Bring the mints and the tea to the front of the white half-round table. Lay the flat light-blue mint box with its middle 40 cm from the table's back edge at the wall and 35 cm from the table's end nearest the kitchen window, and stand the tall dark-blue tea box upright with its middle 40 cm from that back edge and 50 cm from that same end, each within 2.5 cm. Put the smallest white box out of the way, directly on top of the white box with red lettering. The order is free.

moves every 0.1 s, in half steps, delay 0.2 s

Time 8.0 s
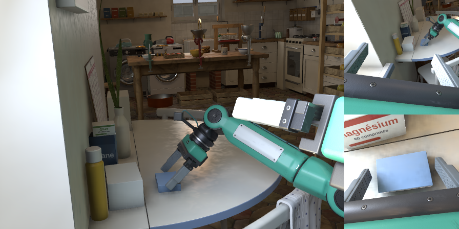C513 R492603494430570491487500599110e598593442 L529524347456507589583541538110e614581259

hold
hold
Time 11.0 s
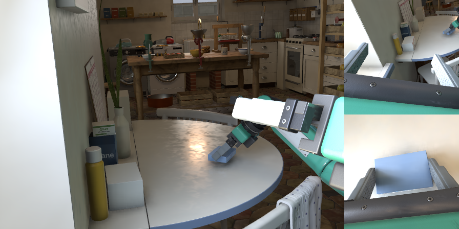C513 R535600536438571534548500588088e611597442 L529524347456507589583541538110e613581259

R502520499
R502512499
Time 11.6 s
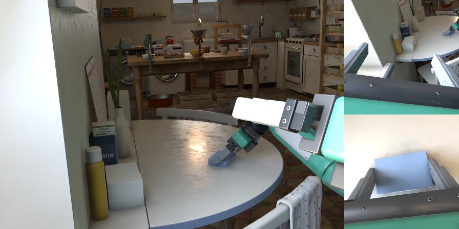C513 R535604536438570534548500588088e611597441 L529524346456507589583541538110e613581259

R502498499
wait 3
R502498499500500500522
hold
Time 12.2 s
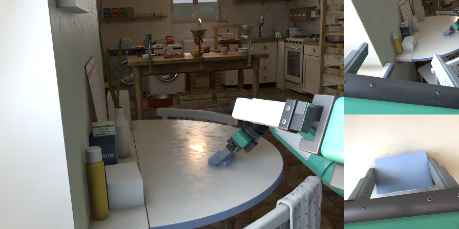C513 R535604536438570534548500588088e611597440 L529524347456507589583541538110e613581259

hold
hold
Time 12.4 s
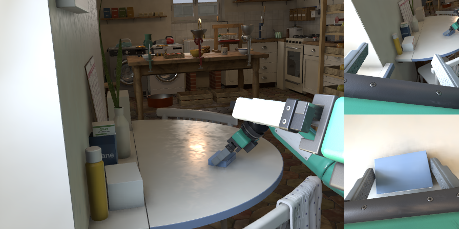C513 R535604536438570534548500588110e611597440 L529524347456507589583541538110e613581259

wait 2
R502474499
R503448497
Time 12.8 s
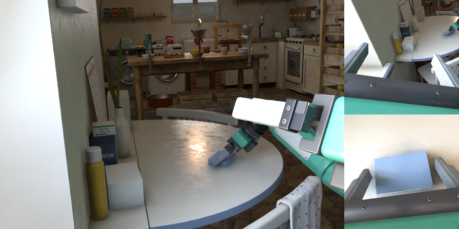C513 R535604536438571534548500588110e611597441 L529524347456507589583541538110e613581259

R498422494
R490406491e472490529
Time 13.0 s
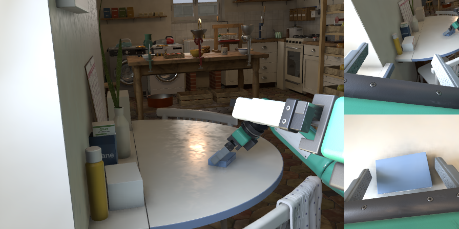C513 R535600536438571534548500588110e611597441 L529524347456507589583541538110e613581259

R471400485500494500500e462484537
R451410475500488500465e452480539
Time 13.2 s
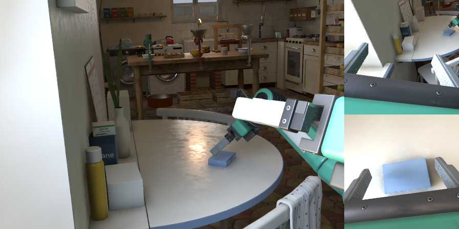C513 R534589535438570534548500588110e607595444 L529524347456507589583541538110e613581259

R430424470501482502500e447478536
R417438464499476503500e447476534
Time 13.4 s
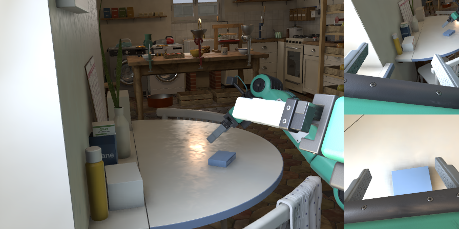C513 R529580532436570532545500590098e602593448 L529524347456507589583541538110e614581259

R412444462499470503500e447472534
R411444460501468502500e445470535
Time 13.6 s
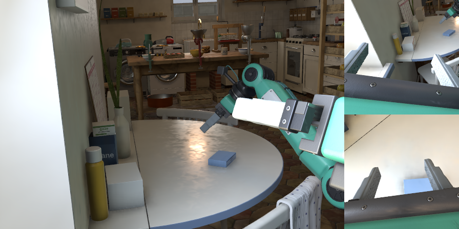C513 R523575530434570528539500592075e600592450 L529524347456507589583541538110e614581259

R410446458501466502500e445466535
R410446458499464504500e443462536
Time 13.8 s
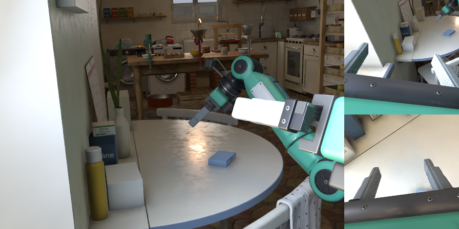C513 R513569526431570520529500596075e594589454 L529524347456507589583541538110e614581259

R410450458499464504500e441458532
R408454459501464502500e441454530
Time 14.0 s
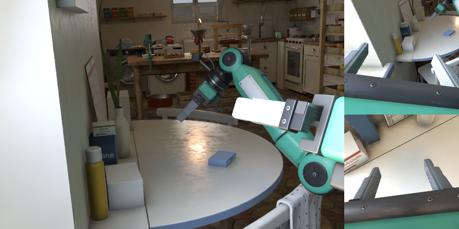C513 R503563522429569512517500599075e588586458 L529524347456507589583541538110e613581259

R406460460501466502500e441452524
R403466463499468504500e441450519
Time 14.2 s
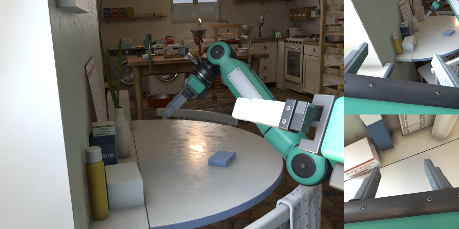C513 R491557516427569500500500600075e579579463 L529524347456507589583541538110e613581259

R407478466499474504500
R412488468501480502500
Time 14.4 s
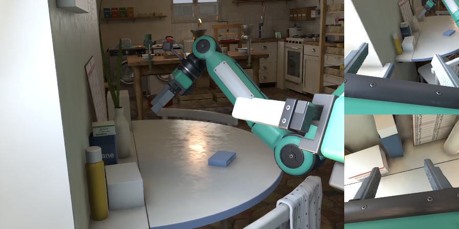C513 R483555513427568493491500600075e576576464 L529524347456507589583541538110e614581259

R423496475501488502500
R433500480
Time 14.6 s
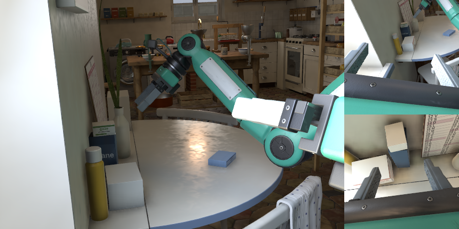C513 R473553510428568487482500598075e570571466 L529524347456507589583541538110e614581259

R448504485
R464504490500500500500
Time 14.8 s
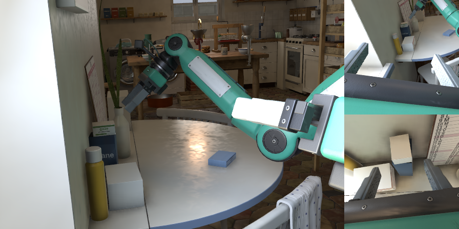C513 R465553508428568484478500598075e565567466 L529524347456507589583541538110e614581259

R483502494
hold
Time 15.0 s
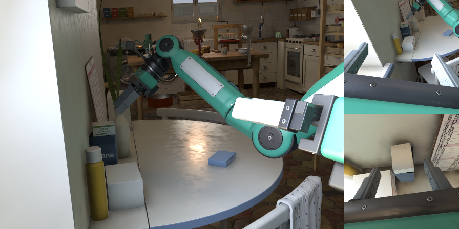C513 R460554506428568484478500598075e562565465 L529524347456507589583541538110e614581259

R502496499
R502496499
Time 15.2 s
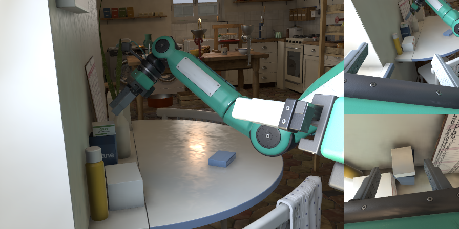C513 R458554506428568484478500598075e561564465 L529524347456507589583541538110e614581259

R499500498
R490514495
R478528493501502502500
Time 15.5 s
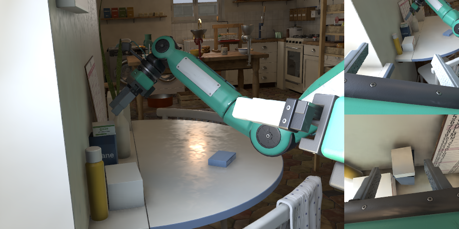C513 R458554506428568484478500598075e561564465 L529524347456507589583541538110e614581259

R474534493
R474536493
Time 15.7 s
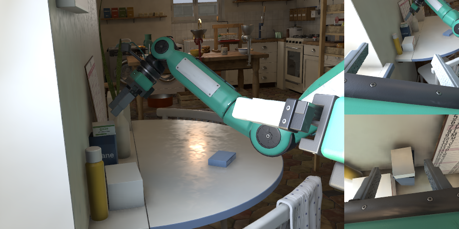C513 R456556505428568484478500598075e561564463 L529524347456507589583541538110e614581259

R478530493
R483526494
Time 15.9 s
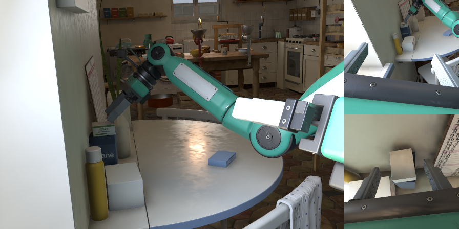C513 R454559505428567485479500598075e560564463 L529524347456507589583541538110e614581259

R490518495
R494512496
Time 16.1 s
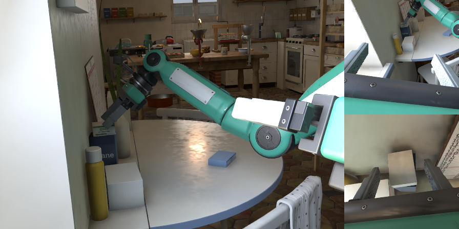C513 R451563504428567485479500598075e560564462 L529524347456507589583541538110e614581259

R497504497
hold
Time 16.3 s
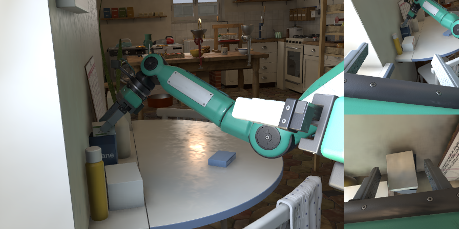C513 R449565504428567485479500598075e560564462 L529524347456507589583541538110e614581259

hold
hold
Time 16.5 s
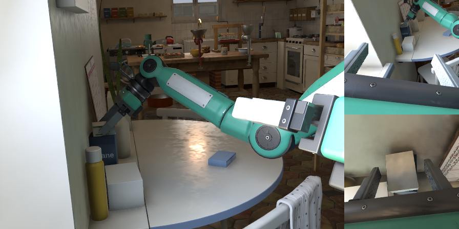C513 R449566504428567485479500598075e560564462 L529524347456507589583541538110e614581259

R504498499
hold
hold
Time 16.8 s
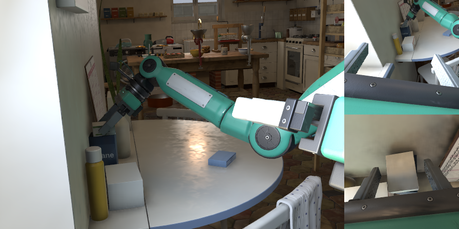C513 R449566504428567485479500598075e559564462 L529524347456507589583541538110e614581259

hold
R504496499500500500467
hold
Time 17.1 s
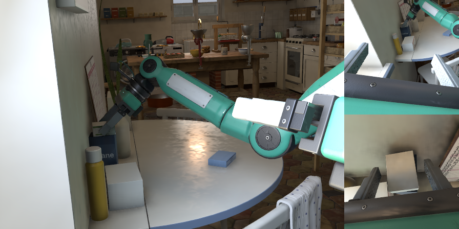C513 R449566504428567485479500598075e560564462 L529524347456507589583541538110e614581259

hold
hold
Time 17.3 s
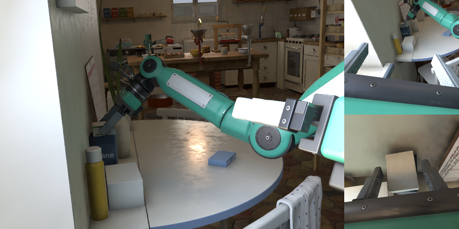C513 R449566504428567485479500598056e560564462 L529524347456507589583541538110e614581259

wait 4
R501496497
hold
hold
hold
R505474492
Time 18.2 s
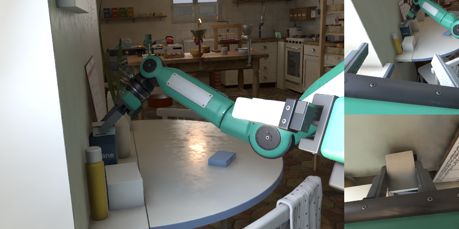C513 R449566504428567485479500598044e560564462 L529524347456507589583541538110e614581259

R512456481
R527460452e510518479
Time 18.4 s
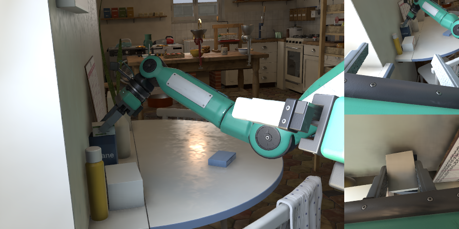C513 R449565503428567485479500598044e559564461 L529524347456507589583541538110e614581259

R544482422e526544461
R553502406e538558446
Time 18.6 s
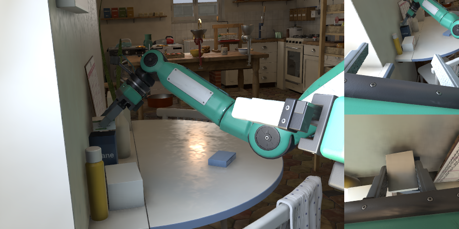C513 R451560499428567485479500598044e560565460 L529524347456507589583541538110e614581259

R553518406e542558440
R542544423e547552447
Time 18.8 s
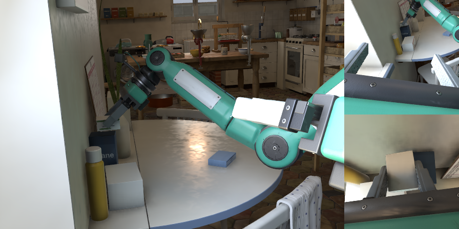C513 R455560492428567485479499598044e562568457 L529524347456507589583541538110e614581259

R533568443
R519572470
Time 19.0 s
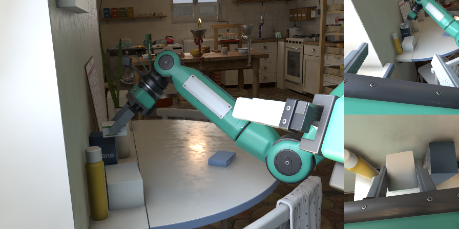C513 R461564481427567485479499598044e569577448 L529524346456507589583541538110e614581259

R509566488
R503552497
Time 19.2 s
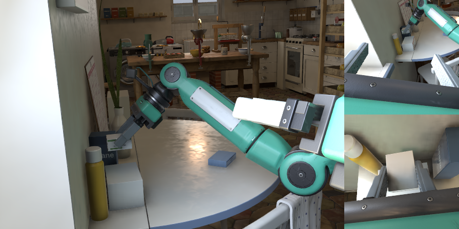C513 R463571478428567485479499598044e572580446 L529524346456507589583541538110e614581259

R504538499
R502518499
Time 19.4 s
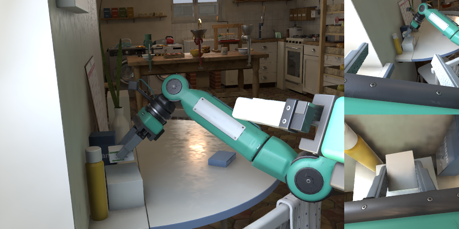C513 R464577477428567485479500598044e575582444 L529524347456507589583541538110e614581259

R502504499
hold
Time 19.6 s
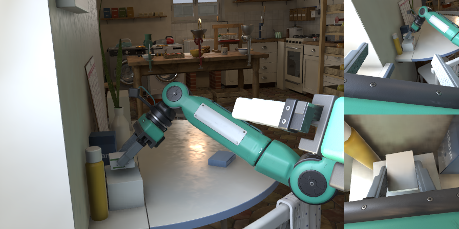C513 R464581477428567485479500598044e577583443 L529524347456507589583541538110e614581259

hold
R502508499
R502518499
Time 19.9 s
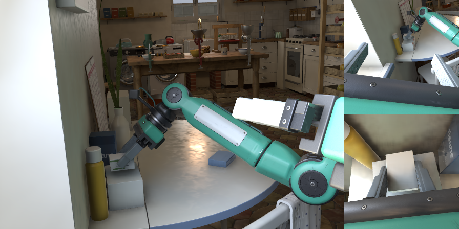C513 R464581477428567485479500598044e577584443 L529524346456507589583541538110e614581259

R502520499
R503512501
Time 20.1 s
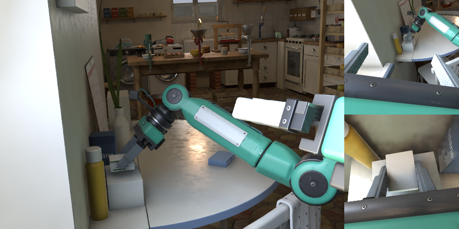C513 R464583477428567485479500598044e577584443 L529524346456507589583541538110e614581259

hold
R502500499
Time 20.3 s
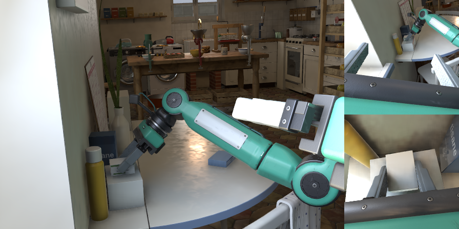C513 R463585477428567485479500598044e578584442 L529524347456507589583541538110e614581259

R502500499
hold
hold
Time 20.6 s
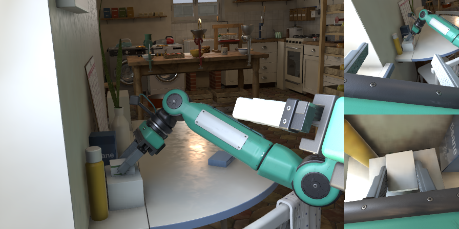C513 R464585477428567485479500598044e578584442 L529524346456507589583541538110e614581259

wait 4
R500500500500500500533
hold
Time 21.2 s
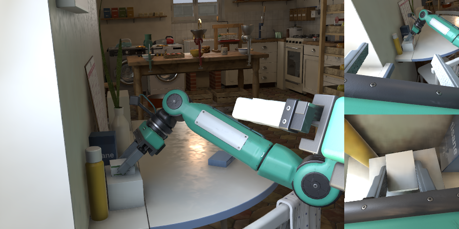C513 R464585477428567485479500598044e578584442 L529524346456507589583541538110e614581259

hold
hold
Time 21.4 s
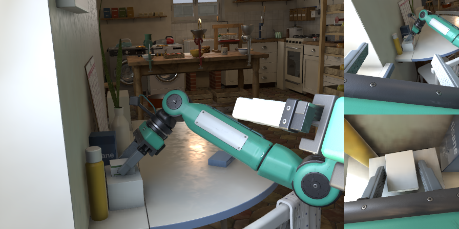C513 R463586477428567485479500598067e578584442 L529524346456507589583541538110e614581259

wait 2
R511474500
R518448504e495496510
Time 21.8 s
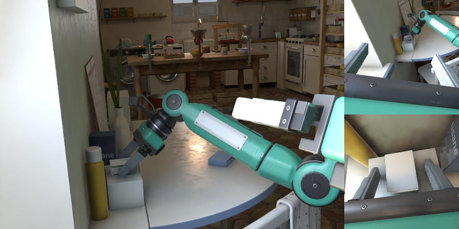C513 R463586477428567485479500598077e578584442 L529524347456507589583541538110e614581259

R526422507500504500500e490492514
R528412511498506501500e484488514
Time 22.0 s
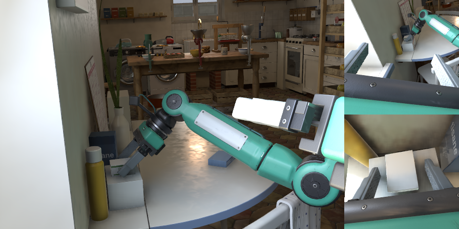C513 R464583477428567485479500598077e578584443 L529524347456507589583541538110e614581259

R520410531498510501500
R509422554500512500503
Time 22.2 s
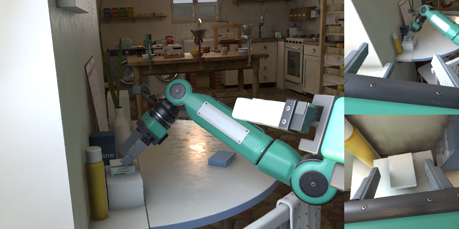C513 R467577478428567486480500598077e577584444 L529524347456507589583541538110e614581259

R491448576501514502500
R479480582501512502500
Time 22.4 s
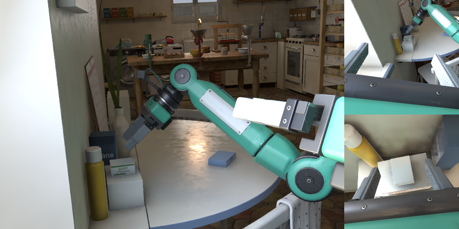C513 R469568481427567487483500599077e575582446 L529524346456507589583541538110e614581259

R475496577500510500500
R477498566500508500500
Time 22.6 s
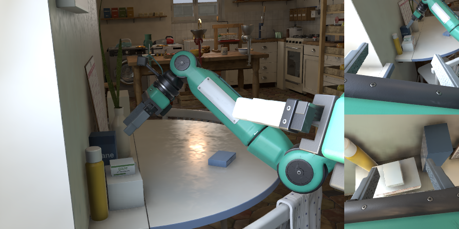C513 R468561488426567491488500599080e571579449 L529524346456507589583541538110e614581259

R482500549e488478532
R488500536
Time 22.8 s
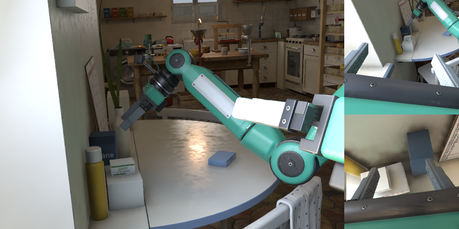C513 R465561497426567494492500600080e569575453 L529524347456507589583541538110e614581259

R495498521
hold
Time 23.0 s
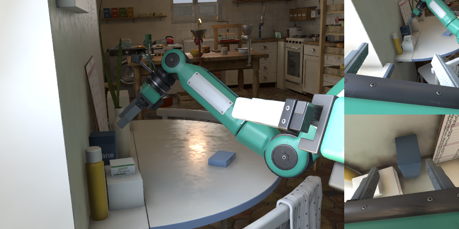C513 R463562502426567495494500600080e567573456 L529524347456507589583541538110e614581259

hold
hold
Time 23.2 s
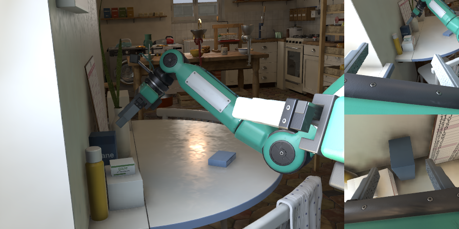C513 R462562505426567495494500600080e567572458 L529524347456507589583541538110e614581259

hold
R504496499
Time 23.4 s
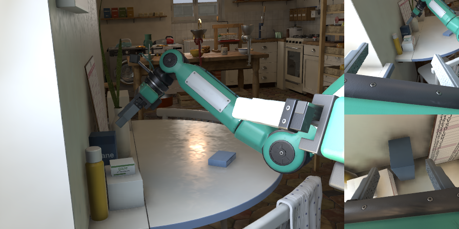C513 R462562505426567495494500600080e567572458 L529524347456507589583541538110e614581259

hold
R503496497
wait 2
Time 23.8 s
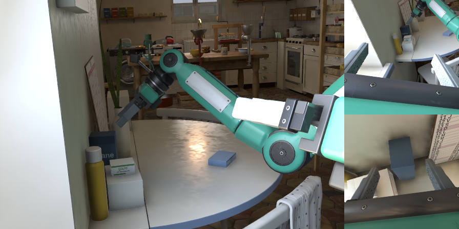C513 R462561505426567495494500600080e567572458 L529524347456507589583541538110e614581259

hold
R484516497
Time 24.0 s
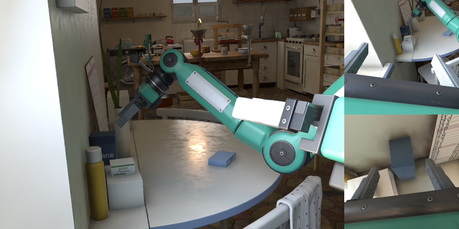C513 R462561505426567495494500600080e567572458 L529524347456507589583541538110e614581259

R467536497
R460550495
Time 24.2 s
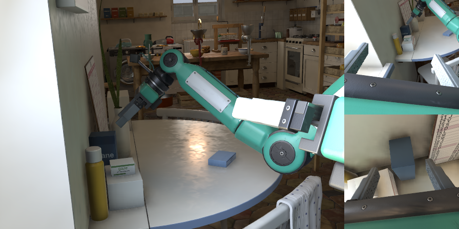C513 R462562505426567495494500600080e567572458 L529524347456507589583541538110e614581259

R463548497501500502500
R469544496
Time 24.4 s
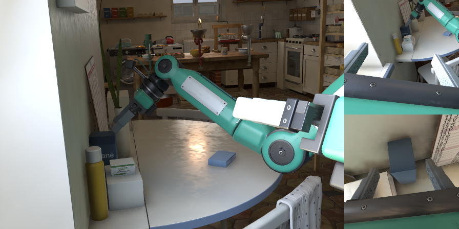C513 R456568505426567495494500600080e565571457 L529524347456507589583541538110e614581259

R475534496
R482524496
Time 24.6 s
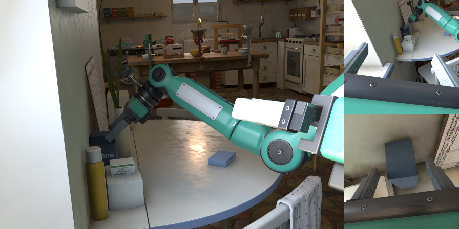C513 R453572505425566495494500600080e565571457 L529524347456507589583541538110e614581259

R489516498
hold
